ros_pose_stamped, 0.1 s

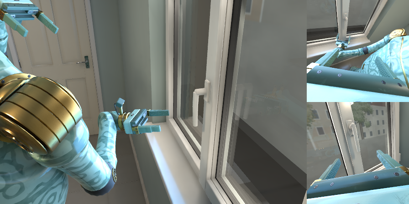R 456 -211 1333, 26 -95 17, -96 -26 3, 110. L 271 95 1645, 11 -79 -60, -98 -20 8, 110. Camera -174 -586 1740, 76 49 -42, 53 -85 -3
right_pose: {position: {x: 0.4556, y: -0.2106, z: 1.3326}, orientation: {x: 0.519, y: -0.384, z: 0.601, w: 0.470}}
right_gripper: {position: 0.1100}
left_pose: {position: {x: 0.2714, y: 0.0954, z: 1.6455}, orientation: {x: 0.704, y: -0.550, z: 0.323, w: 0.311}}
left_gripper: {position: 0.1100}

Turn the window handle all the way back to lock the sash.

finished: true
